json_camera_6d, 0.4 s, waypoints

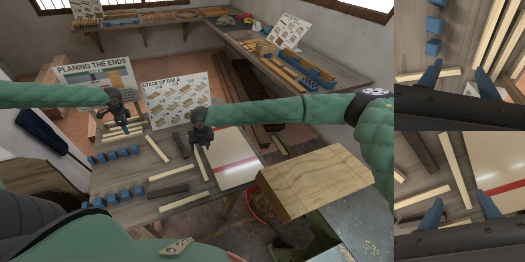R 16 83 791, 0 65 76, 98 -15 14, 62. L -381 -17 880, 0 65 76, -32 -72 62, 62. Base. Head 16 49. Camera 1579, 0 -65 -76
{"right": {"position": [0.016, 0.083, 0.791], "rotation": [-0.205, -0.742, 0.638, 0.979, -0.153, 0.137], "gripper": 0.062}, "left": {"position": [-0.381, -0.017, 0.880], "rotation": [-0.947, 0.244, -0.208, -0.320, -0.718, 0.617], "gripper": 0.062}, "base": [0.000, 0.000, 0.000], "head": [0.278, 0.851]}

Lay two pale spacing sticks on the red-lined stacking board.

{"right": {"position": [0.015, 0.083, 0.797], "rotation": [-0.317, -0.718, 0.620, 0.949, -0.238, 0.209], "gripper": 0.062}, "left": {"position": [-0.381, -0.017, 0.880], "rotation": [-0.947, 0.244, -0.208, -0.320, -0.718, 0.617], "gripper": 0.062}, "base": [0.000, 0.000, 0.001], "head": [0.275, 0.849]}
